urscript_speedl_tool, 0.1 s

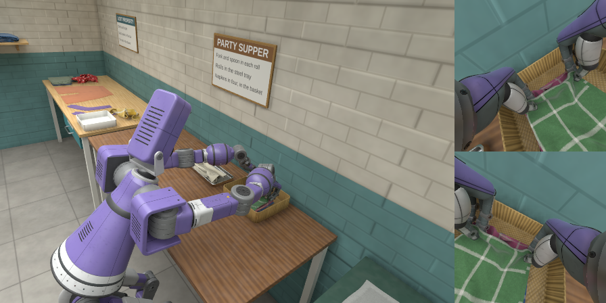R 281 883 1202, -16 99 3, 82 12 55, 0, tips 15 35 124, 17 51 125, 4 50 125, -12 47 121. L 208 883 1295, -1 98 -21, -86 -11 -50, 0, tips 16 -36 125, 21 -50 125, 5 -50 125, -13 -47 122. Base. Camera 937, 3 46 89, 100 -7 0

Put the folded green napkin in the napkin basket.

speedl(in_tool([0.001, 0.010, -0.002, 0.00, 0.00, 0.00]), a=5) # right
rq_move(255) # right
set_thumb([0.000, 0.000, 0.000]) # right
set_index([0.000, 0.000, 0.000]) # right
set_middle([0.000, 0.000, 0.000]) # right
set_ring([0.000, 0.000, 0.000]) # right
speedl(in_tool([0.000, -0.009, -0.004, 0.00, 0.00, 0.00]), a=5) # left
rq_move(255) # left
set_thumb([0.000, 0.000, 0.000]) # left
set_index([0.000, 0.000, 0.000]) # left
set_middle([0.000, 0.000, 0.000]) # left
set_ring([0.000, 0.000, 0.000]) # left
set_base([0.000, 0.000, 0.00])
